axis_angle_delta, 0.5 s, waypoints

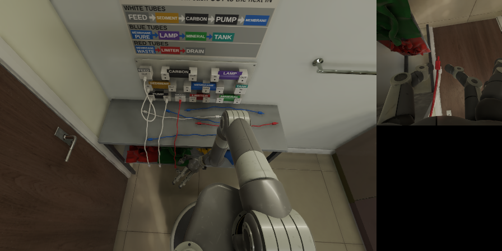R 323 373 615, -27 72 -64, -96 -23 16, 26, tips 0 -26 176, 30 124 157, 0 24 178, -30 125 157. Base. Head 22 60. Camera 2 182 1781, 47 19 -86, 37 -93 0

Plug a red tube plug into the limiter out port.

position: -0.3 1.8 0.0; rotation: 0.39 0.03 0.92 1.7; gripper: 1.8; thumb: 0.0 0.4 0.0; index: 0.0 -0.1 0.1; middle: 0.0 -0.5 0.0
base: 0.0 0.0 0.0
